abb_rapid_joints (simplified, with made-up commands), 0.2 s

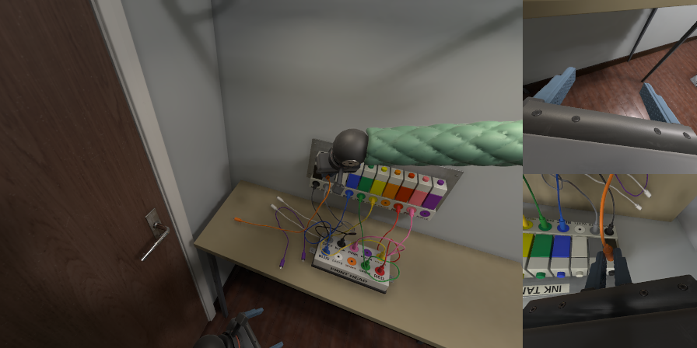R joints 96 49 -110 121 51 -64 -101, 755 -182 1157, 53 4 -84, -8 100 0, 13. L joints -23 22 -29 119 -140 34 -39, 417 -6 813, 48 -72 -50, -83 -56 0, 100. Torso joints 901. Base. Camera 144 2 1670, 76 3 -65, 4 -100 0
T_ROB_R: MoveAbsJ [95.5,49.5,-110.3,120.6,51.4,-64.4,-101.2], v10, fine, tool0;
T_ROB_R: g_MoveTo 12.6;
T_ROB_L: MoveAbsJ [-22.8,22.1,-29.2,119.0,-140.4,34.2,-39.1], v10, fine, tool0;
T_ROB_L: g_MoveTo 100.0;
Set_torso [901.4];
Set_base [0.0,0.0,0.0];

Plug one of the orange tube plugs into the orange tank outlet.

T_ROB_R: MoveAbsJ [93.1,53.9,-111.9,122.0,46.9,-65.4,-96.8], v400, fine, tool0;
T_ROB_R: g_MoveTo 0.0;
T_ROB_L: MoveAbsJ [-22.7,22.2,-29.3,118.7,-140.2,33.9,-39.3], v10, fine, tool0;
Set_torso [903.8];
